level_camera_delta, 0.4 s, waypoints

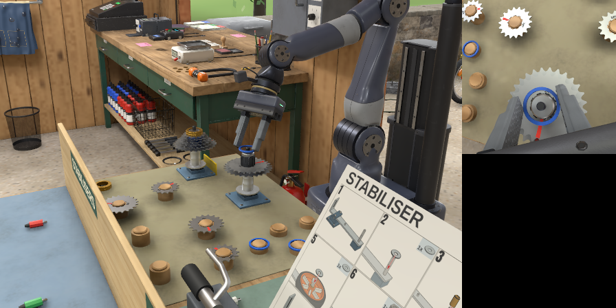R 36 430 1136, -31 84 -44, -81 0 59, 41. Base. Camera 1457, 0 37 93, 100 1 0

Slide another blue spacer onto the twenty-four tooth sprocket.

R500510500500500500482 B500500500
